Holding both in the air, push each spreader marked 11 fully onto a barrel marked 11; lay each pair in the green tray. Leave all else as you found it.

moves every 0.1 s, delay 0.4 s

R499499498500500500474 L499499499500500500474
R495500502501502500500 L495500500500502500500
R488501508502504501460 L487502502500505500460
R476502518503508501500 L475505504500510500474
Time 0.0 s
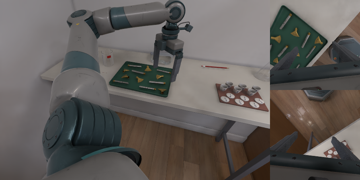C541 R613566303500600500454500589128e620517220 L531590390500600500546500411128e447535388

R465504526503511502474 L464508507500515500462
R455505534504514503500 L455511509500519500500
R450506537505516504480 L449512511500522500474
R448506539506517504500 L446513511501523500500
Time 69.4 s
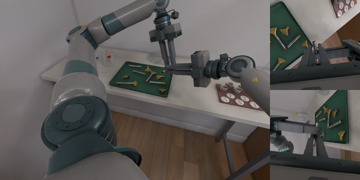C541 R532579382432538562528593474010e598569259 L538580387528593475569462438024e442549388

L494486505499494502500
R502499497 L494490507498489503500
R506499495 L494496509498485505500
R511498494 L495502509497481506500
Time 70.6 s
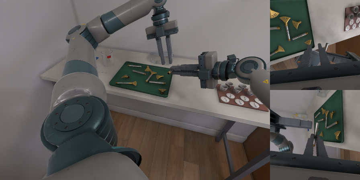C541 R538579380431538562528593474010e601569255 L534579394526594480592469476024e441548388

L496509509497477505500
L496509509497477505500
L496509509497477505500
L497510509497476505500
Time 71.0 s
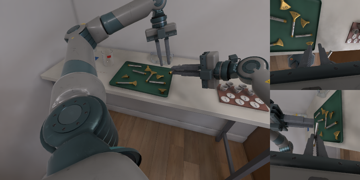C541 R538579380431538562528593474010e601569255 L533583398524595483597476504024e441548388

L497510510497476505500
L497509509498476504500
L496509509498476504500
L496509509498476504500
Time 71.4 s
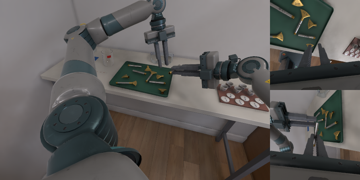C541 R538579380432538562528593474010e601569255 L532587402523596485593483531024e440549387

L496510509498477504500
L496510509498477504500
L496510509498476503500
L496509509498476503500
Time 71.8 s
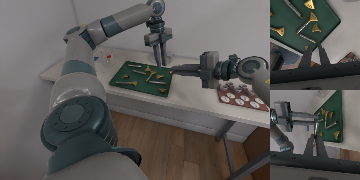C541 R538579379432538562528593474010e601569255 L531590405522597489581489557024e439550387

L497509509498476503500
L497509509498476503500
L497509509498476503500
L496509509498476502500
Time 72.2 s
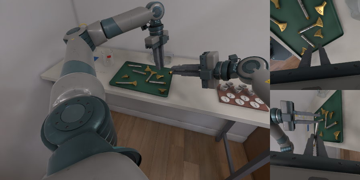C541 R538579380431538562528593474010e601569255 L530594409520598492563494578024e439550387

L496509509499476502500
L496509508499477502500
L497508508499479502500
L498506506499483501500
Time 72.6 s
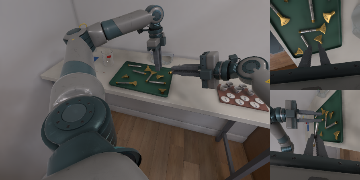C541 R538579380432538562528593474010e601569255 L529598412518598495538498592024e439551387

L498504504499488501500
L499502502500493500500
hold
hold
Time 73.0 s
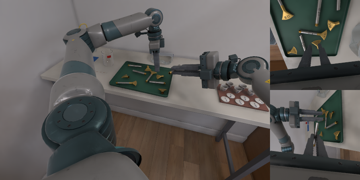C541 R538579380432538562528593474010e601569255 L528601416517598497514500599024e439551387

hold
L505502498500499500500
L511506498
Re498500502 L518512498e516499505
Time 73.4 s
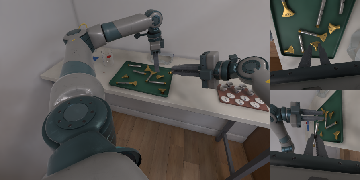C541 R538579380432538562528593474010e601569255 L528602416517598498507500600024e438551387

L523515498501499500500
L523517499501498500500
L520517498
L513515498
L507512498
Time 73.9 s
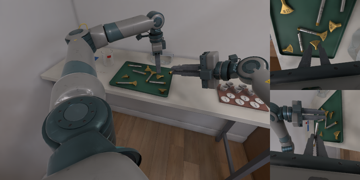C541 R538579380432538562528593474010e602569255 L532605416517599498507501600024e442551388

L502508499
L500505499
hold
hold
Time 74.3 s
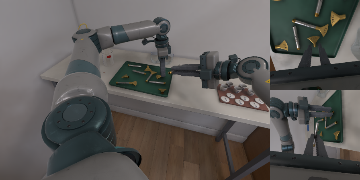C541 R538579380432538562528593474010e601569255 L538611416517599499505500600024e447552389

hold
L500498499500500499476
hold
hold
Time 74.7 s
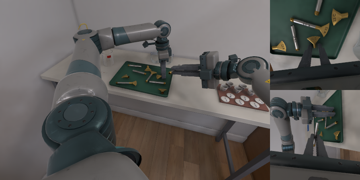C541 R538579380432538562528593474010e601569255 L539613416517599499505500600024e447552389

hold
hold
hold
L499494498
